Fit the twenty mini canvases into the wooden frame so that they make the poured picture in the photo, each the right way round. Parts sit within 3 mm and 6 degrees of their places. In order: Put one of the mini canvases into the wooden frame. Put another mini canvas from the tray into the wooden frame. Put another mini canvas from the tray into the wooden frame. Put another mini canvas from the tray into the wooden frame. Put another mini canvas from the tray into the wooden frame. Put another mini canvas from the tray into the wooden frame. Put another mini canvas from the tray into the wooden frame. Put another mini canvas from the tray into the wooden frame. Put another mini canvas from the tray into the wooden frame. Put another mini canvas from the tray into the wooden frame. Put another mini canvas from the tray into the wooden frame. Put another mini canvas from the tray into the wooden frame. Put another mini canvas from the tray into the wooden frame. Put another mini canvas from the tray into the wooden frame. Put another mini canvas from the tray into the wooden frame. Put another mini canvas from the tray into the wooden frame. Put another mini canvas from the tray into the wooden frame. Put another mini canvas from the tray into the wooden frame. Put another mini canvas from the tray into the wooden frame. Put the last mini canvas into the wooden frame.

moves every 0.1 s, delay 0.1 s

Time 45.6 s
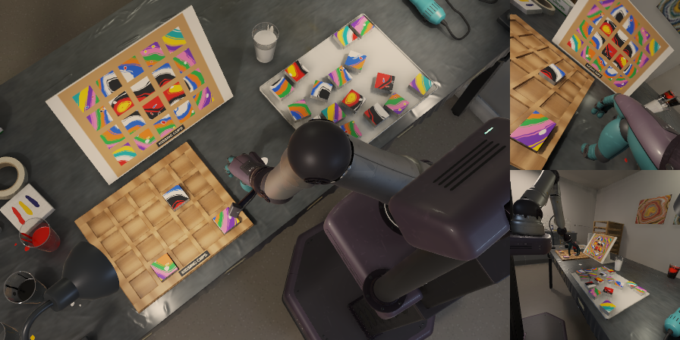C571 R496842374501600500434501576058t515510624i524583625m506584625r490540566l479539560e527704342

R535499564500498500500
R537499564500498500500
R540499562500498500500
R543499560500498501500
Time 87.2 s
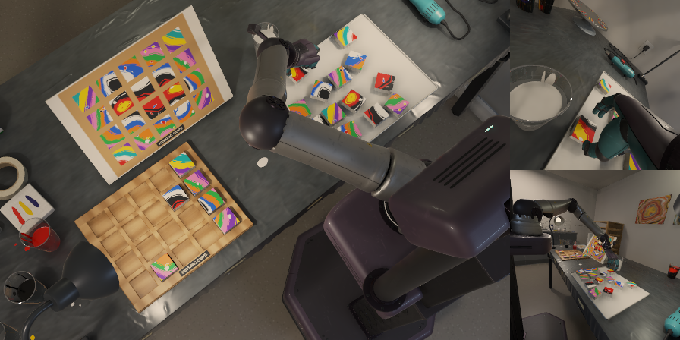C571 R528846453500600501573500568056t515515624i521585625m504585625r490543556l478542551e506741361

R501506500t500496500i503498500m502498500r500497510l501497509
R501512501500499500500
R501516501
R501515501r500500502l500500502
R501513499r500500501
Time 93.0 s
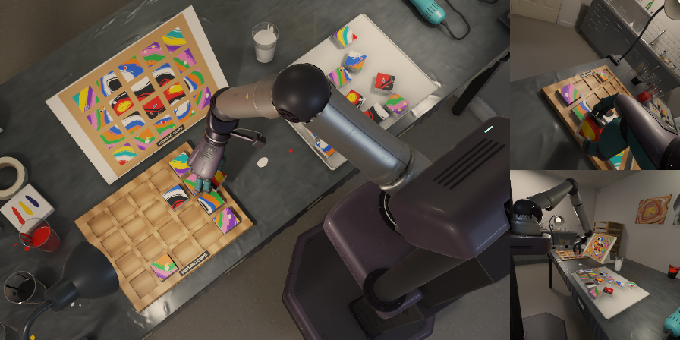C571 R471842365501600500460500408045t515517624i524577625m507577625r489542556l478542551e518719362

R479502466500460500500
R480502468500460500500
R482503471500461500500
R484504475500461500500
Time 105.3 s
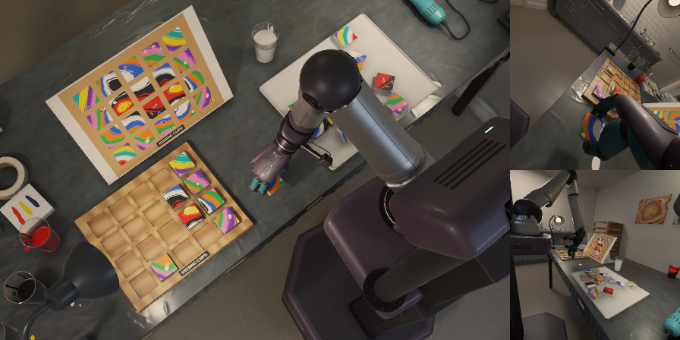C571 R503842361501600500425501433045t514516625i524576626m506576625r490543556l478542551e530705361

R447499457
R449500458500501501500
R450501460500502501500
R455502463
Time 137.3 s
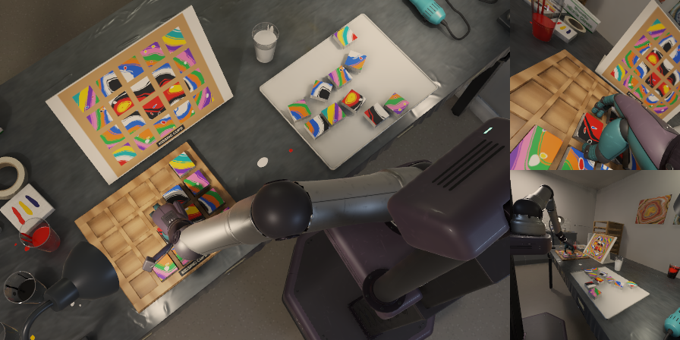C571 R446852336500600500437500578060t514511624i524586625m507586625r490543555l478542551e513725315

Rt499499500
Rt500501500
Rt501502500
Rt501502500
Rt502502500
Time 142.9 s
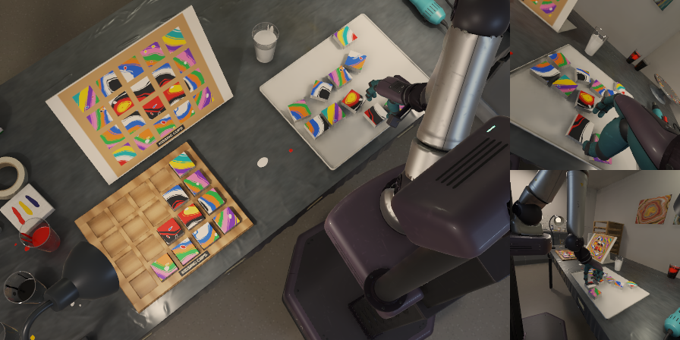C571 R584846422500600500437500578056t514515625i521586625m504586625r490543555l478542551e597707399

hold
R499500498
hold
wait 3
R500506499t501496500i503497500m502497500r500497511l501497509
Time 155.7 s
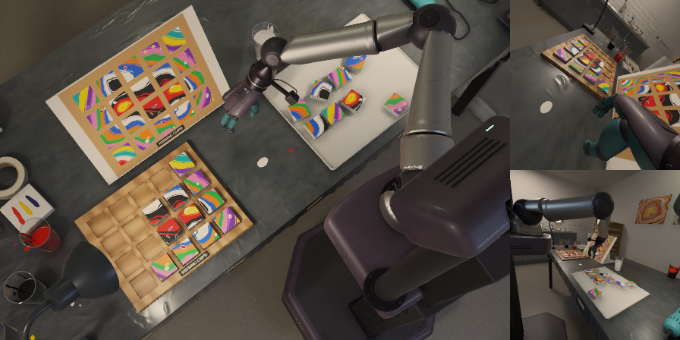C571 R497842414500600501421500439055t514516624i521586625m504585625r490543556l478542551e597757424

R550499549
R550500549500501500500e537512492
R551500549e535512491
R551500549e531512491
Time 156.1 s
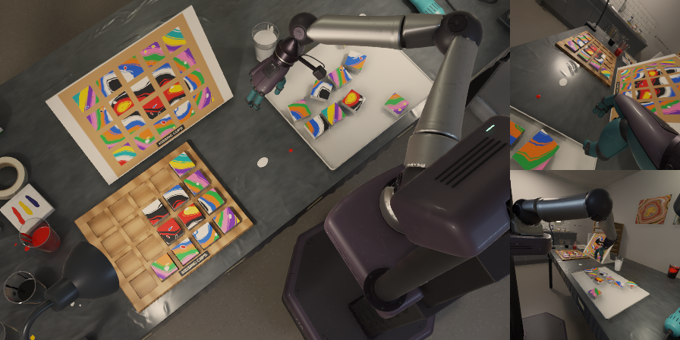C571 R512842429500600501420500440055t514516624i521586625m504585625r490543556l478542551e610761421

R551499549e524508492
R550499549e520510493
R550500549
R550500549500501499500
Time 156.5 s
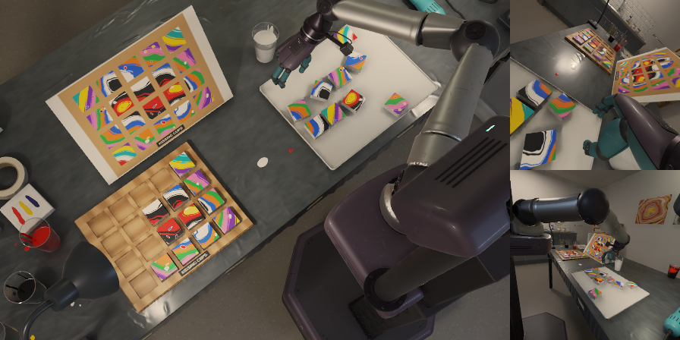C571 R528841446499600500420500440055t514516624i521586625m504585625r490543556l478542551e618764419

R550500549
R550500549
R550501548
R547502545
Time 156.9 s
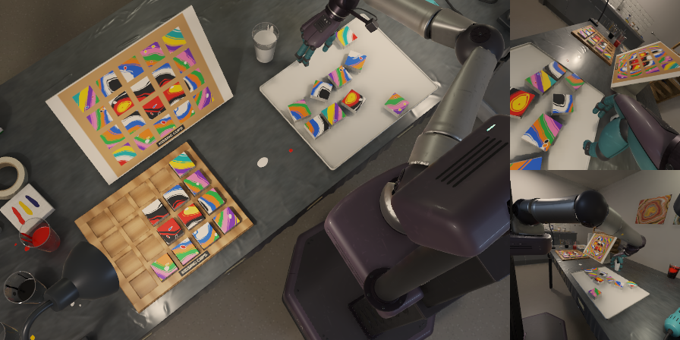C571 R547842465500600500420500441055t514516624i521586625m504585625r490543556l478542551e620766418

R543503542500501500500e491514505
R536504536e487515505
R531505530e485516507
R525506524
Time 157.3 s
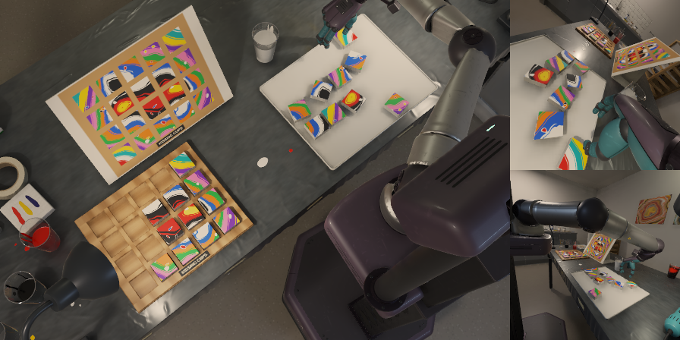C571 R558843477499600500419499441055t514516624i521586625m504585625r490543556l478542551e616771420

R520507518
R513507512
R508506507
hold
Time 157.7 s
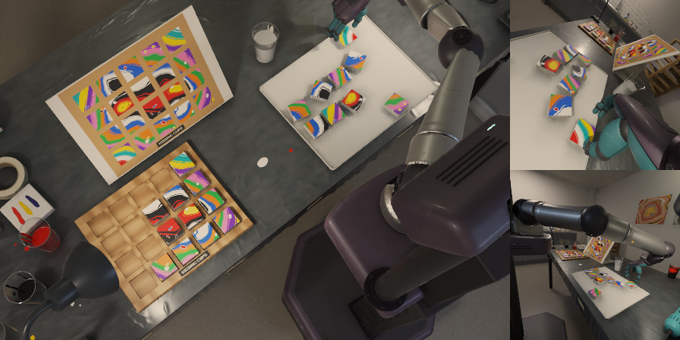C571 R563846482500600500419499441055t514516624i521586625m504585625r490543556l478542551e612774421

R502502500
R500500499
hold
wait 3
R499499498
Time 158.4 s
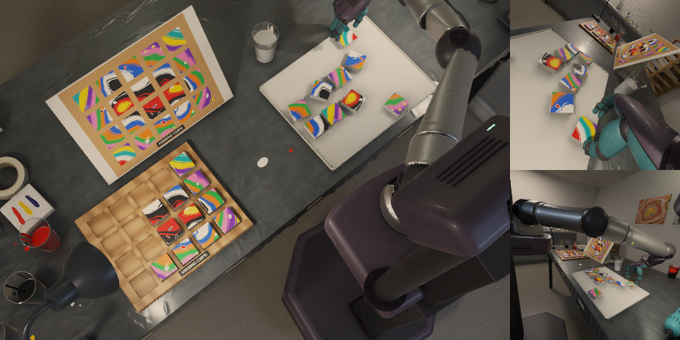C571 R563846482500600500419500441055t514516624i521586625m504585625r490543556l478542551e612774421

R498499498
hold
hold
hold
R500505499t501494500i503497500m502498500r500498508l501497506
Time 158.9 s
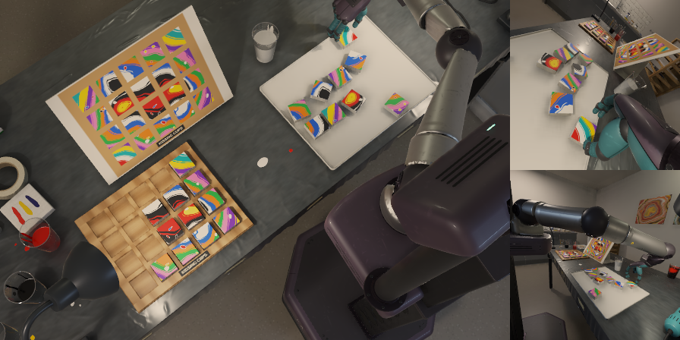C571 R563846482500600500419500441055t514516624i521586625m504585625r490543556l478542551e612774421

R500512499
R500516499t501495500
R500516499
R500513499r500500502l500500502
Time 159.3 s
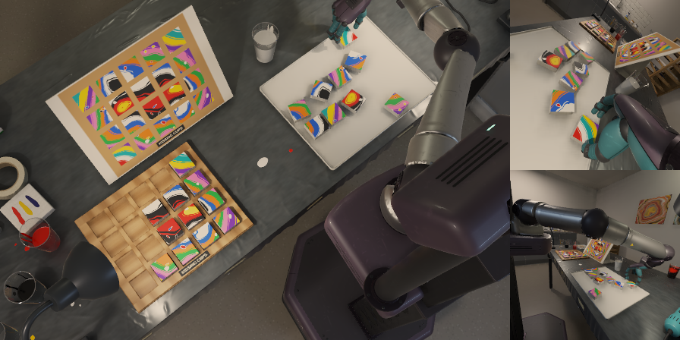C571 R563851482500600500419500441058t515511624i524583625m506584625r490541563l479539557e611776421

R500510499r500500502
R500506499r500500502l500500502
R500504499
hold
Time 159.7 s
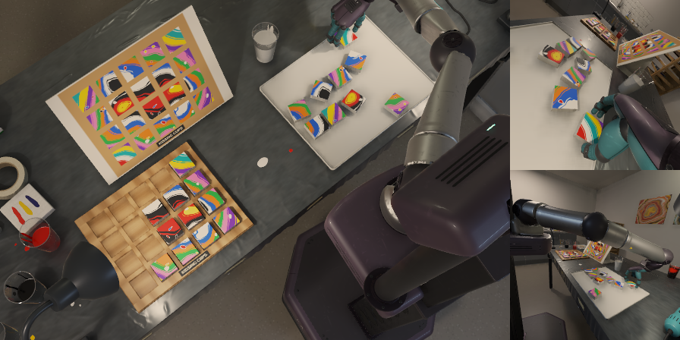C571 R563854482500600500419500441058t515511624i524583625m506584625r490541565l478539559e610778421

hold
hold
hold
Rt500505500i500495500m500495500
hold
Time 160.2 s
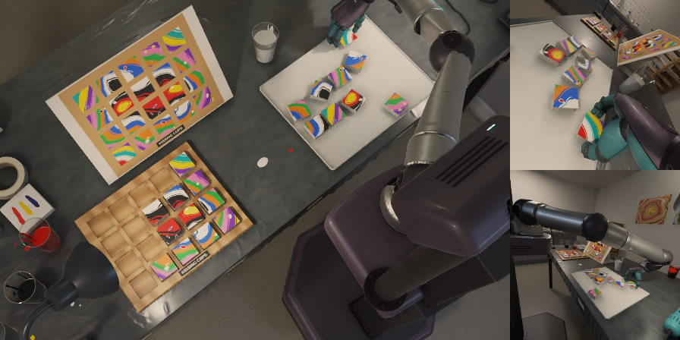C571 R563854482500600500419500441056t515511624i524582625m506583625r490541565l478539559e610778421

Rt500505500i500495500m500495500
Rt500504500i500495500m500495500
Rt500504500i500495500m500495500
Rt500499500i500501500m500498500
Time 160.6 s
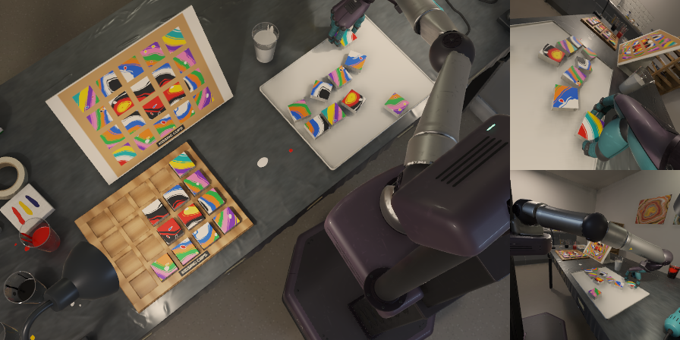C571 R563854482500600500419500441047t515514624i524576625m506577626r490541565l478539559e610778421

Rt501505500i499499500m500498499
Rt501511499i499496500m500496499r500500497l501500498
Rt501516498i499493499m500494498
Rr500500497l501500497
R500495499t501515498i500491499m500492498r500500497
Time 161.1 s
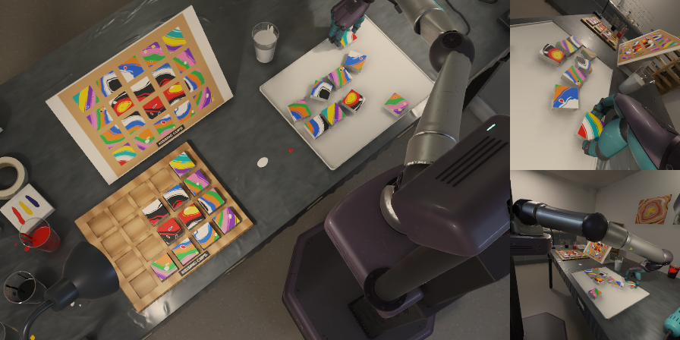C571 R563854482500600500419500441046t515516624i523577626m506577625r490541563l479539557e610778421

R500489499l501500498
R499480498500501500500r500500497l500500498
R498472495500503500500i499492499r500500497l500500498
R491470486500506500500
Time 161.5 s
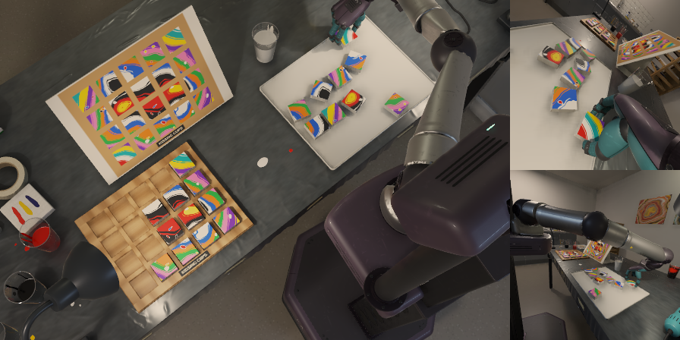C571 R563849482500600500418500442045t515516624i524576626m506576625r490540560l479539554e612775421

R480475473500509500500r500501497l500501498e534479487
R470482459500512500500
R462488448500513500500
R458493442500513500500r499501499l500501499e531479483
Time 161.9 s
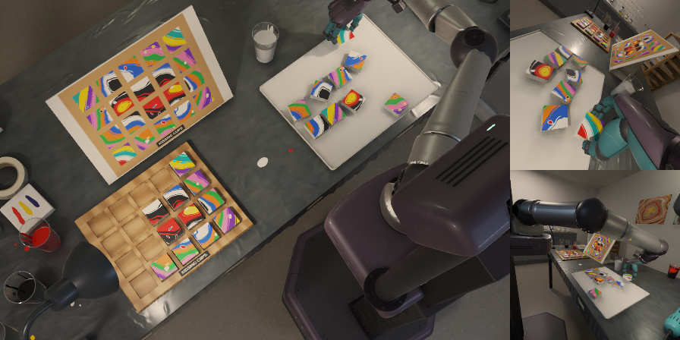C571 R556843473501600500413501450045t515516624i524576626m506576625r490541557l479540552e624767417

R455496440500513501500e523481486
R455498440500513501500e515482490
R455499440500513501500r500501499l500501499e508479493
R455499439500513501500e501475496
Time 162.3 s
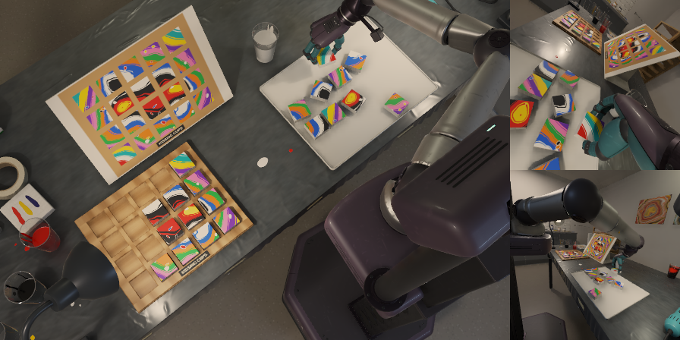C571 R540842451501600500406501466045t515516624i524576626m506576625r490542556l478541551e630760413

R455499439500513501500e492472500
R455499439500513501500e483467503
R455499440500513501500e472460506
R456499440500513500500e457451507
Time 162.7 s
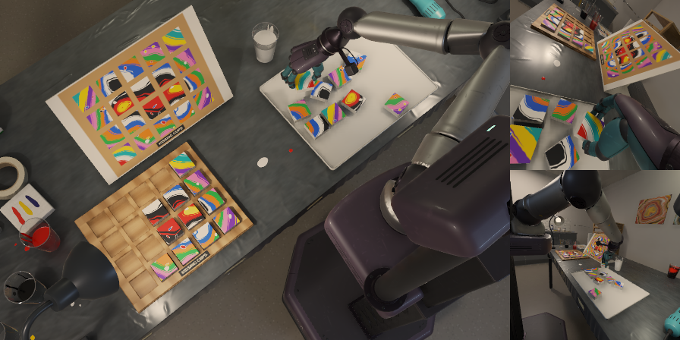C571 R525842431501600500402501481045t515516624i524576626m506576625r490543556l478542551e625749413

R456499440500513500500e437438505
R457500440500513500500
R458499443500512501500
R460498445500512501500
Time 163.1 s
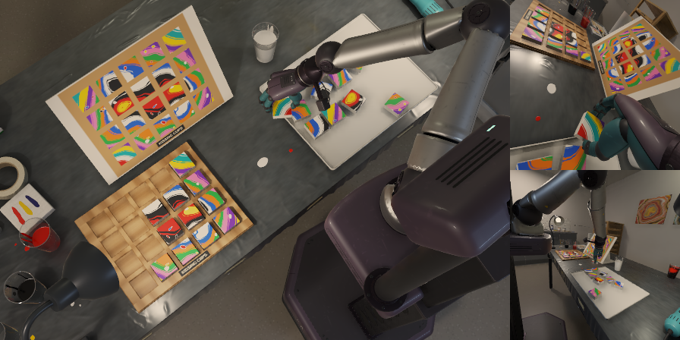C571 R513842414501600500400501493045t515516624i524576626m506576625r490543556l478542551e599727413

R460497447500512501500e385443462
R459497447500512501500e393458454
R458498446501513501500e403471448
R458498445501513500500e409479440
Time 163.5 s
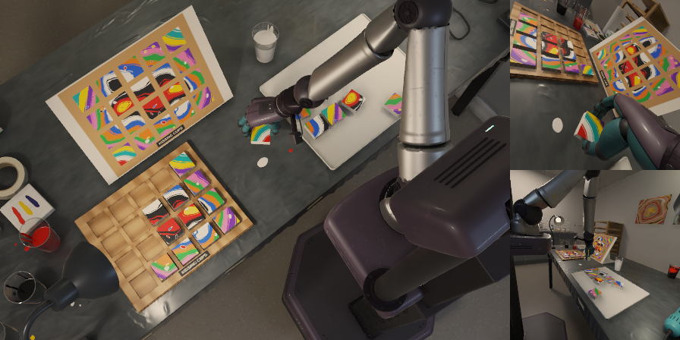C571 R498842393500600499400501509045t515516624i524576626m506576625r490543556l478542551e563711399

R457498443501513500500
R457498441501513500500
R456499440501513500500
R456499440501513500500
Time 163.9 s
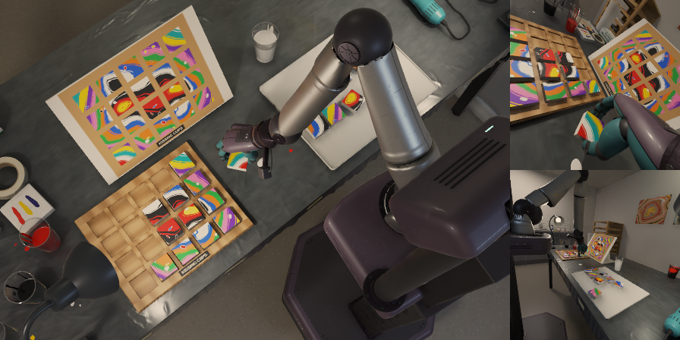C571 R485842377501600499403501522045t515516624i524576626m506576625r490543556l478542551e538706376

R456499440500513500500
R457499439500513500500
R457499439500513500500e471507411
R457499440501513500500e479510410
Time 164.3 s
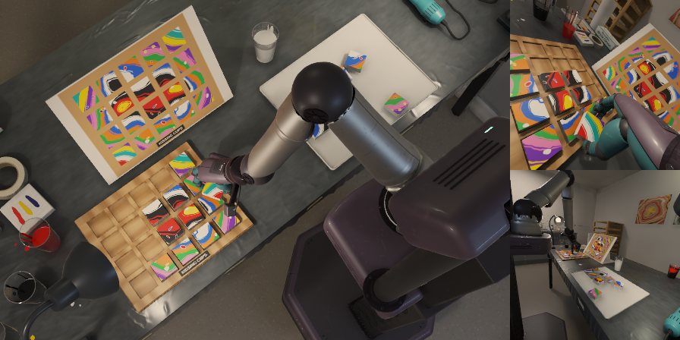C571 R469842355501600500408501539045t515516624i524576626m506576625r490543556l478542551e525707348

R460498443501512501500e487514412
R463498447500511501500e493516420
R463498448500510501500e493517446
R460499446500511501500e489519472
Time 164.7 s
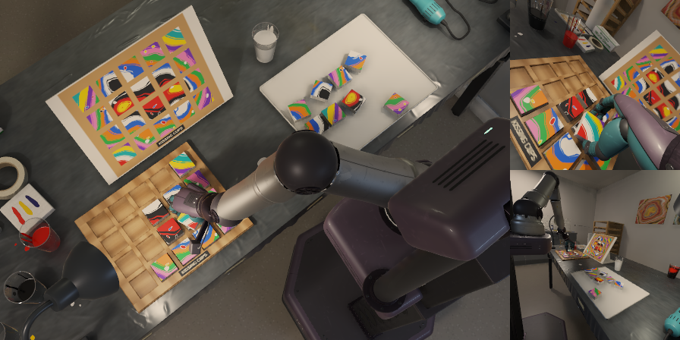C571 R455841337500600500414500550045t515516624i524576626m506576625r490543556l478542551e521711322

R460501444500512500500e484522489
R462503444499513500500e481527493
R464503447499513500500e480530491
R467503453499513500500e481532488
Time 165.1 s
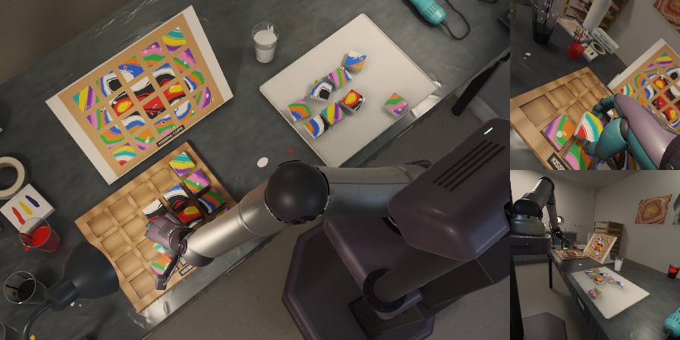C571 R443842320500600500420500560045t515516624i524576626m506576625r490543556l478542551e516719319

R471504459500513500500
R476505466500513500500
R482507473500512500500
R488508481500510500500
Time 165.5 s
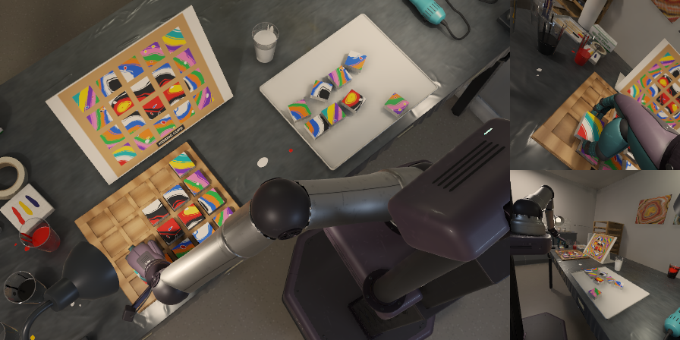C571 R434844307500600500430500572045t515516624i524576626m506576625r490543556l478542551e511729314

R493509488500507500500
R497509494
R499508498
R500506500
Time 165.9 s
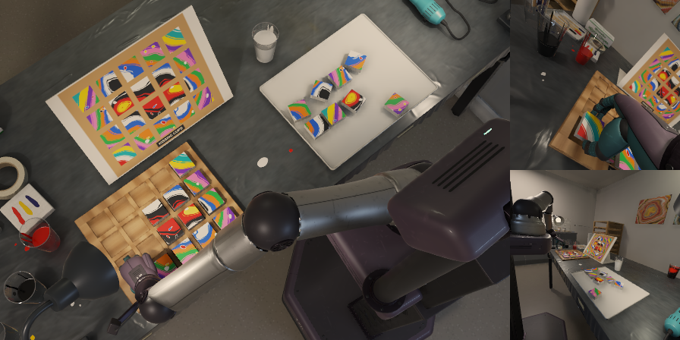C571 R431847302501600500436500577045t515516624i524576626m506576625r490543556l478542551e509735312

R501504500
hold
R501500500
hold
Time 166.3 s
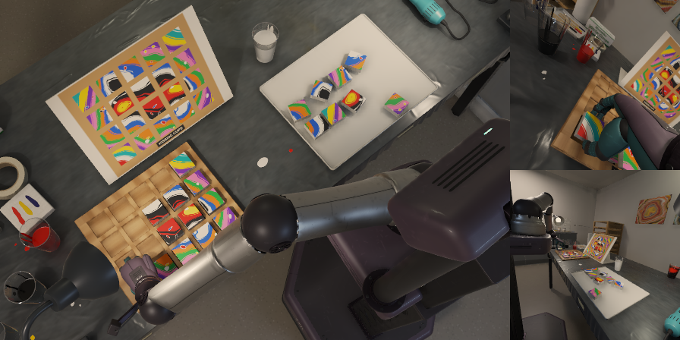C571 R431848302500600500436500577045t515516624i524576626m506576625r490543556l478542551e509736312

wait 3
R502499501t501516497m499494499
hold
hold
R502499501
hold
hold
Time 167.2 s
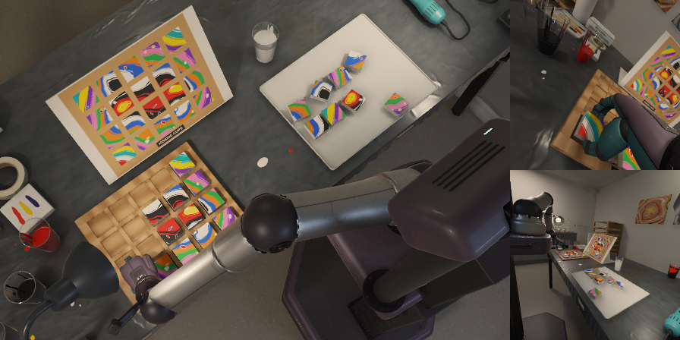C571 R431848303500600500436500577045t515516624i524576626m506577625r490543556l478542551e509736312

hold
R502503500500501500500
R502506500
R502509500
R501509500500501500500
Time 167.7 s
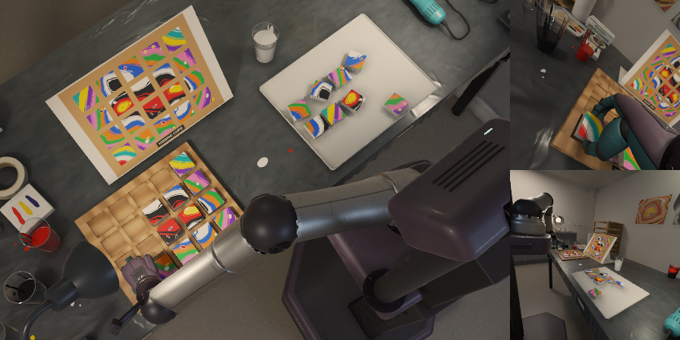C571 R431851303501600500437500578045t515516624i524576626m506577625r490543556l478542551e508737312

R501507500
hold
R501502500
hold
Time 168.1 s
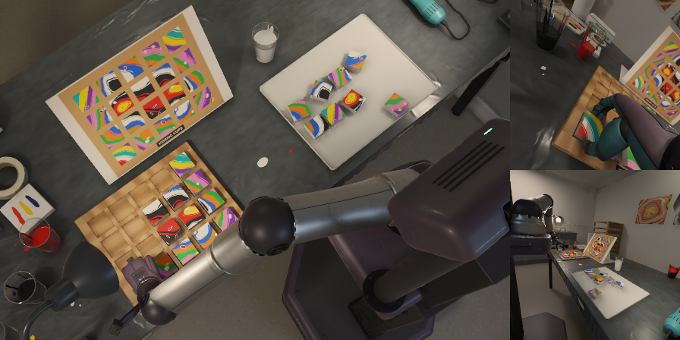C571 R431852303501600500437500578045t515516624i524576626m506577625r490543556l478542551e508738312

R501500500
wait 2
Rt500508499i500496499m500496499
R502500500t500501500i500499500m500499500
Rt500498500i500502500m500502500
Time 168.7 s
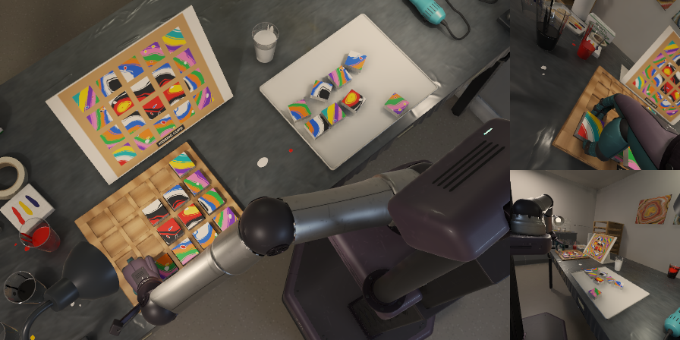C571 R431853303501600500437500578046t515515624i524577626m506577626r490543556l478542551e508739312

Rt500496500i500504500m500505500
R501499500t500495500i500507500m500507500r500499502l500499501
Ri500507500m500506500r500497503l501497503
Rt500498500i500503500m500503500r500498506l500499504
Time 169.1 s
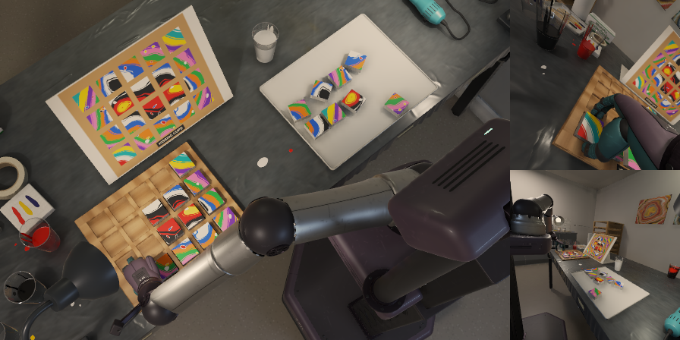C571 R432853303501600500437500578059t515510624i524584626m506584626r490541558l478540553e508739311

Rr500499504l500499503
Rm500499500r500500503l500501504
Rr500500502l501499504
R501496500r500500502l501499504
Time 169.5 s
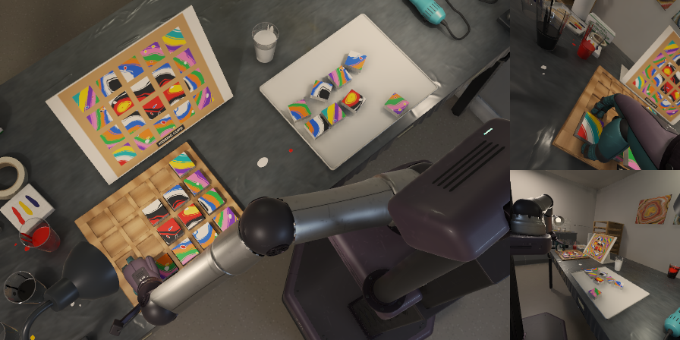C571 R432853303501600500437500578058t515510624i524584626m506583626r490540562l478540557e508739312

R501489500r500500502
R502481502r500500502e505488500
R504473505r500500502
R510473515r500500502
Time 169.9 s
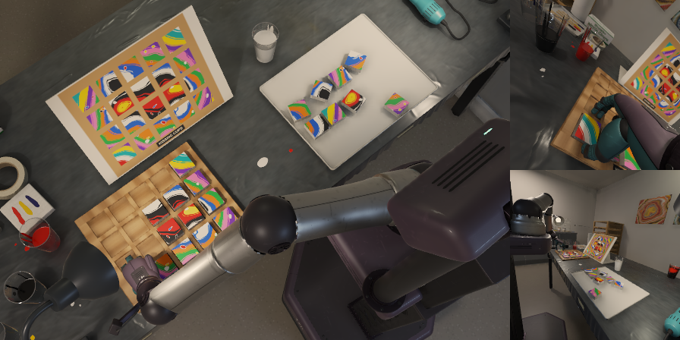C571 R432848303500600500437500578058t515510624i524584626m506583626r490540565l479539559e509735312

R519478529
R528486544
R534492555e514467519
R538496561e515470518
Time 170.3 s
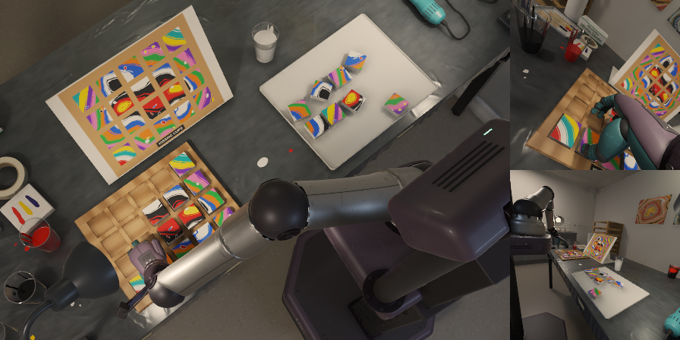C571 R440842318500600500437500578058t515510624i524584626m506583626r490540566l479539559e513724318

R539498563e515473516
R540498563e514476516
R540498563e513479514
R540499563e511482512
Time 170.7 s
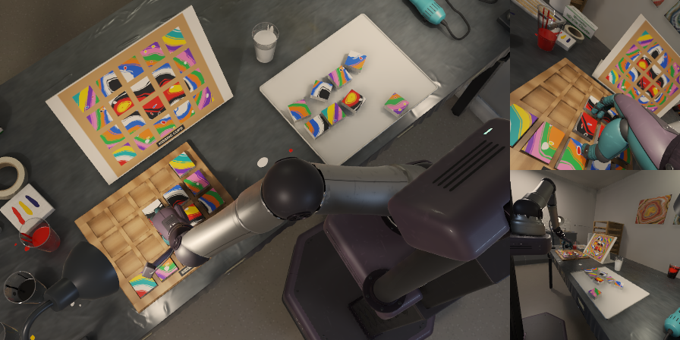C571 R451842337500600500437500578058t515510624i524584626m506583626r490540566l479539559e518715323

R540500563e510486509
R541500563500502500500e508490507
R543499562500504500500e506492506
R545499560500508500500e504494508
